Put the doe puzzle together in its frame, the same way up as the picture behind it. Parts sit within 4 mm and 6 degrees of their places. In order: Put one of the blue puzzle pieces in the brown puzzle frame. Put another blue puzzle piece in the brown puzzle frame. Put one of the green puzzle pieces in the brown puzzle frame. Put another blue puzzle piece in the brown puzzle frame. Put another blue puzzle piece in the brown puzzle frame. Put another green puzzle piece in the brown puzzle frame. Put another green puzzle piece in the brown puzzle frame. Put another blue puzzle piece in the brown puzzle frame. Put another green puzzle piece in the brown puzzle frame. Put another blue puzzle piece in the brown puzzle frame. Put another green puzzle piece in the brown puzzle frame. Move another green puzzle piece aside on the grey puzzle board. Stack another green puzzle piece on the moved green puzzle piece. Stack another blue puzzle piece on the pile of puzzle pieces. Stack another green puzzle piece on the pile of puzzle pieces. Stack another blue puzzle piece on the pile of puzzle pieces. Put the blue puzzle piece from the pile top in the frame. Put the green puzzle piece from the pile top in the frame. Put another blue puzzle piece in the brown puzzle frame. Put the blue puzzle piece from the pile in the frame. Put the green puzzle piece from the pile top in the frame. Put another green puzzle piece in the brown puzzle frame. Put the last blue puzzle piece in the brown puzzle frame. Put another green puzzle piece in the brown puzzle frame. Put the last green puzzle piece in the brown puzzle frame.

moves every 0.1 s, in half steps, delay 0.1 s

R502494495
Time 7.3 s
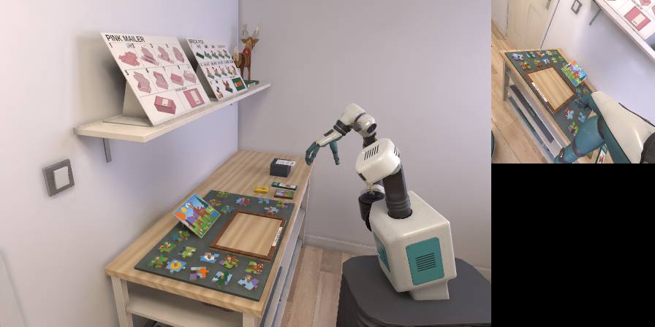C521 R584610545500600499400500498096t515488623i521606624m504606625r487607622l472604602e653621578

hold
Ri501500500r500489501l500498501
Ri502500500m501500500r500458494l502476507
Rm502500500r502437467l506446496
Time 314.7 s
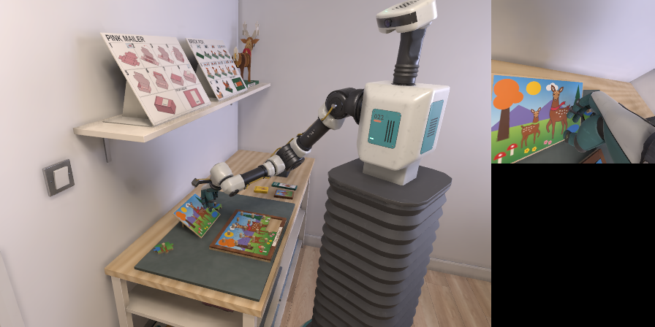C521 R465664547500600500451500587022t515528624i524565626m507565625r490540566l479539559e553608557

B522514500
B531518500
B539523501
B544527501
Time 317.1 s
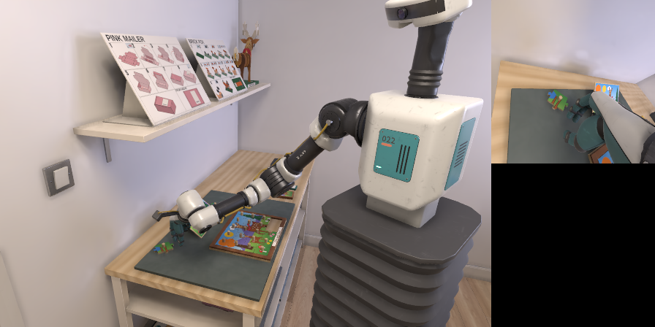C521 R445664485500600500450500587022t515528624i524565626m507565625r490540566l479539559e533609495

R486498507
R467500521
R445506536500498500500
R430514546
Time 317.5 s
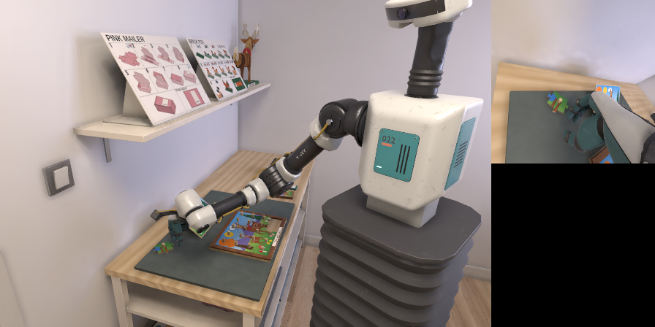C521 R442665487500600500450500587022t515528624i524565626m507565625r490540566l479539559e531608494

R429516544502498499500
R439516538
R465518522
R486520509
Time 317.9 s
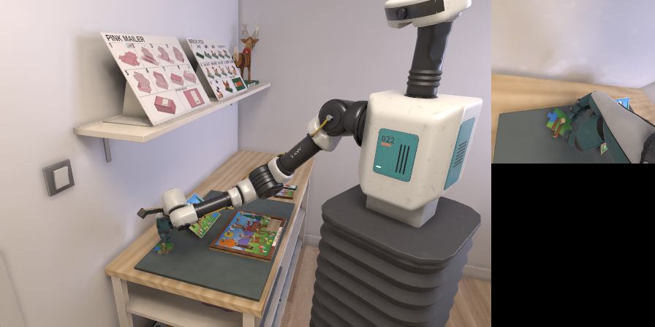C521 R429668496501600500449501586022t515528624i524565626m507565625r490540566l479539559e522606486

R500514500
hold
hold
hold
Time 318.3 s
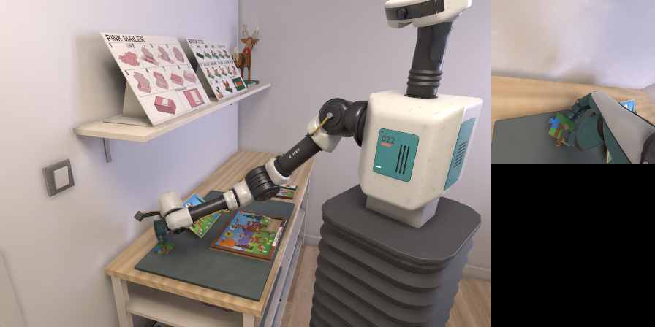C521 R427672497501600500449500586022t515528624i524565626m507565625r490540566l479539559e519606482

hold
R502508499t500505500i500493500m500495500
R504518499501500502500
R504522499t500505500i500493499m500495500
R504516499t500505500i499492499m500494500
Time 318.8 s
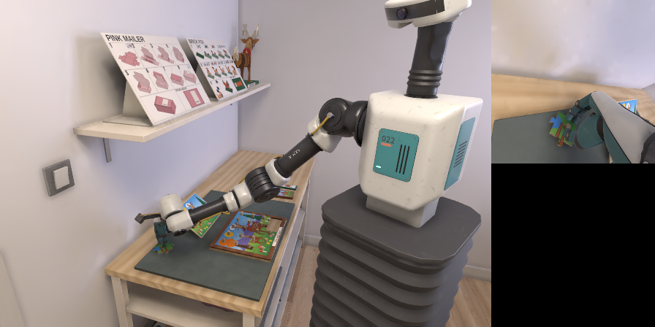C521 R427674497500600500449500586014t515532625i524560626m507562625r490540566l479539559e519606481

R502508499t500505500m500495500
Rt500505500i500495500m499494500
R502498499t500503499i500499500m499499499
Rt500507497i499499499m499498498r500501498l500500499
